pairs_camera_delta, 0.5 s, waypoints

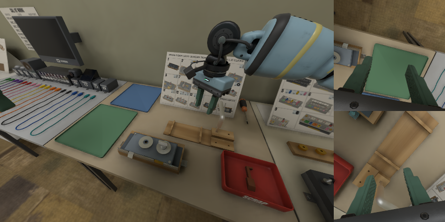R 135 -16 404, -3 78 62, -54 -53 65, 45. L -315 -19 198, 1 76 65, -96 -18 21, 54. Base. Camera 419, 0 -76 -65

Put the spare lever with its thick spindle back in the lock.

R: position x=+78 y=+6 z=+17 rotation rx=-0.5 ry=-26.3 rz=-20.8 | L: position x=+0 y=+0 z=+0
